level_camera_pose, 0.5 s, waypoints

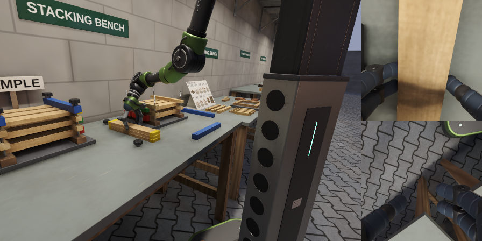R 644 96 1183, 0 100 0, -94 0 -35, 34, tips 0 -26 146, 12 25 147, -12 25 147. L -239 308 938, 0 100 0, -53 0 -85, 50, tips 0 34 145, 12 -33 146, -12 -33 147. Base. Camera 354, 1 28 96, 100 -4 0
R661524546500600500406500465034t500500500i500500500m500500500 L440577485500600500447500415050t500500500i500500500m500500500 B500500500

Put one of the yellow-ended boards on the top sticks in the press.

L440569485500600500447500415034t500477493i500517496m500517496
